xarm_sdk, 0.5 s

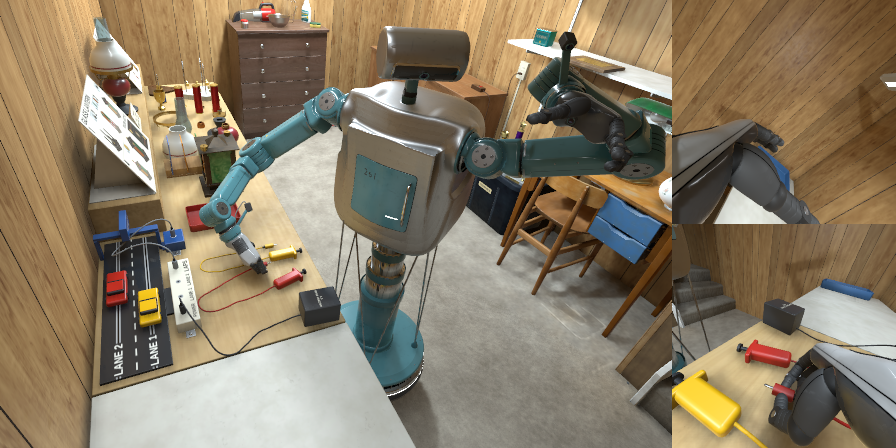R 406 -216 21, -45 13 -88, 42 91 -8, 1, tips 18 34 106, 18 56 108, 7 44 64. L 410 422 658, 99 -14 -7, -13 -98 14, 96, tips 15 12 123, 21 -106 124, 4 -106 125. Base. Camera 1036 458 871, -67 -45 -59, -60 80 7
right.set_servo_cartesian([405.8, -215.6, 21.0, -175.1, -27.5, 152.9])
right.set_gripper_position(6)
right.move_thumb(17.5, 34.5, 105.9)
right.move_index(18.5, 56.3, 107.9)
right.move_middle(6.6, 44.0, 63.7)
left.set_servo_cartesian([409.9, 421.9, 658.5, 116.7, -81.2, 55.4])
left.set_gripper_position(850)
left.move_thumb(15.1, 11.9, 123.1)
left.move_index(21.2, -105.6, 124.3)
left.move_middle(4.1, -106.2, 125.3)
base.move(0.0, 0.0, 0.0)

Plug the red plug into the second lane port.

right.set_servo_cartesian([466.0, -256.6, 51.8, -168.1, -4.4, 136.1])
right.set_gripper_position(0)
right.move_thumb(19.5, 41.4, 103.0)
right.move_index(20.5, 48.2, 104.0)
right.move_middle(6.6, 45.0, 61.7)
left.set_servo_cartesian([410.1, 422.0, 658.2, 116.8, -81.2, 55.3])
base.move(-0.2, -0.1, 0.0)
